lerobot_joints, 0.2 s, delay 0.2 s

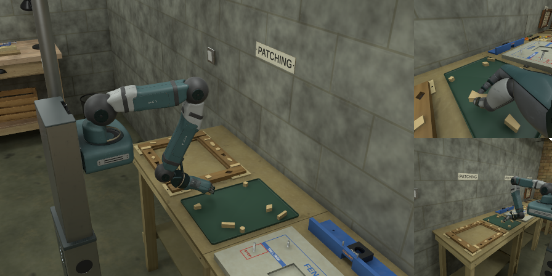R joints 14 76 131 -84 60, 462 -65 65, 62 38 -68, 52 -85 1, 3, tips 15 32 124, 16 57 126, 6 44 69. Torso joints 862. Base. Camera -254 -1377 1073, 42 78 -46, 88 -47 0
{"j1.pos": 14.4, "j2.pos": 76.4, "j3.pos": 130.6, "j4.pos": -84.2, "j5.pos": 60.4, "grip.pos": 3, "thumb_x.pos": 15.1, "thumb_y.pos": 32.1, "thumb_z.pos": 124.4, "index_x.pos": 15.9, "index_y.pos": 57.1, "index_z.pos": 125.7, "middle_x.pos": 6.1, "middle_y.pos": 43.5, "middle_z.pos": 68.8, "t1.pos": 861.8, "forward.pos": 0.0, "left.pos": 0.0, "turn_left.pos": 0.0}

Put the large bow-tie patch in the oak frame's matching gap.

{"j1.pos": -1.6, "j2.pos": 75.3, "j3.pos": 130.6, "j4.pos": -82.2, "j5.pos": 60.0, "grip.pos": 0, "thumb_x.pos": 15.3, "thumb_y.pos": 35.9, "thumb_z.pos": 123.6, "index_x.pos": 16.1, "index_y.pos": 54.4, "index_z.pos": 124.2, "middle_x.pos": 6.0, "middle_y.pos": 43.3, "middle_z.pos": 69.2, "t1.pos": 861.8, "forward.pos": 0.0, "left.pos": 0.0, "turn_left.pos": 0.0}
